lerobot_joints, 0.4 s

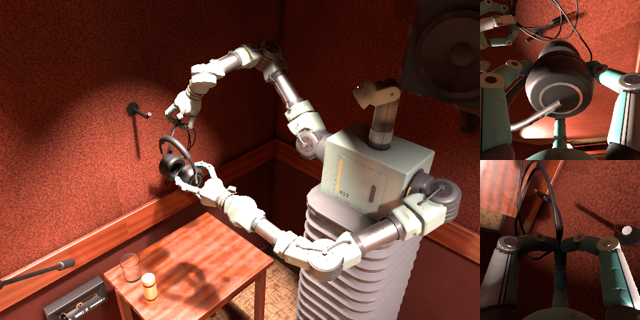R joints 19 131 -16 107 -110 93 -113, 316 -630 616, 16 -50 -85, 0 -86 50, 3, tips 0 -11 133, 7 5 133, -7 5 134. L joints 72 -18 -82 73 -127 6 -158, 418 -439 524, 6 -100 4, -15 -5 -99, 81, tips 0 48 146, 42 -23 146, -42 -24 146. Torso joints 489. Camera 1081 485 1333, -58 -60 -55, -72 70 0
{"right_j1.pos": 18.6, "right_j2.pos": 131.1, "right_j3.pos": -16.4, "right_j4.pos": 107.3, "right_j5.pos": -110.0, "right_j6.pos": 92.6, "right_j7.pos": -112.6, "right_grip.pos": 2, "right_thumb_x.pos": 0.0, "right_thumb_y.pos": -10.6, "right_thumb_z.pos": 133.1, "right_index_x.pos": 7.4, "right_index_y.pos": 4.9, "right_index_z.pos": 133.0, "right_middle_x.pos": -7.2, "right_middle_y.pos": 4.8, "right_middle_z.pos": 133.6, "left_j1.pos": 71.9, "left_j2.pos": -17.9, "left_j3.pos": -82.0, "left_j4.pos": 72.7, "left_j5.pos": -127.2, "left_j6.pos": 5.9, "left_j7.pos": -157.9, "left_grip.pos": 57, "left_thumb_x.pos": 0.0, "left_thumb_y.pos": 48.5, "left_thumb_z.pos": 146.3, "left_index_x.pos": 42.0, "left_index_y.pos": -23.4, "left_index_z.pos": 146.1, "left_middle_x.pos": -42.2, "left_middle_y.pos": -24.1, "left_middle_z.pos": 146.2, "t1.pos": 489.3}

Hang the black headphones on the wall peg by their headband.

{"right_j1.pos": 11.4, "right_j2.pos": 135.9, "right_j3.pos": -9.9, "right_j4.pos": 95.9, "right_j5.pos": -107.5, "right_j6.pos": 91.3, "right_j7.pos": -134.4, "right_grip.pos": 0, "right_thumb_x.pos": 0.0, "right_thumb_y.pos": -2.3, "right_thumb_z.pos": 127.6, "right_index_x.pos": -1.8, "right_index_y.pos": -1.5, "right_index_z.pos": 124.8, "right_middle_x.pos": 4.9, "right_middle_y.pos": -2.6, "right_middle_z.pos": 124.0, "left_j1.pos": 76.0, "left_j2.pos": -18.6, "left_j3.pos": -82.9, "left_j4.pos": 71.5, "left_j5.pos": -128.3, "left_j6.pos": 4.0, "left_j7.pos": -159.5, "left_grip.pos": 46, "left_thumb_x.pos": -1.0, "left_thumb_y.pos": 25.9, "left_thumb_z.pos": 142.1, "left_index_x.pos": 14.0, "left_index_y.pos": -8.4, "left_index_z.pos": 137.3, "left_middle_x.pos": -12.1, "left_middle_y.pos": -8.3, "left_middle_z.pos": 137.2, "t1.pos": 489.9}
